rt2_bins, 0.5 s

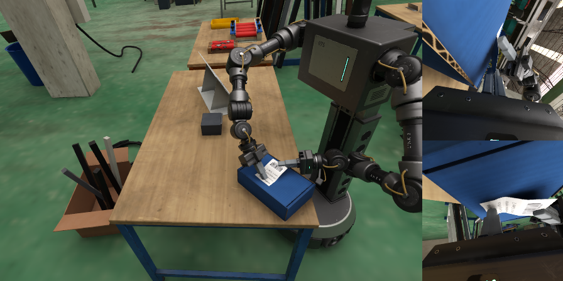R 519 163 881, -18 62 -76, -96 -27 0, 0. L 427 145 888, 87 -47 -15, 20 6 98, 0. Base. Camera 899 692 1633, -24 -72 -65, -92 38 -9

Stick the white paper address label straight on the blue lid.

0 128 128 128 128 128 128 255 127 129 128 128 128 128 225 128 128 128
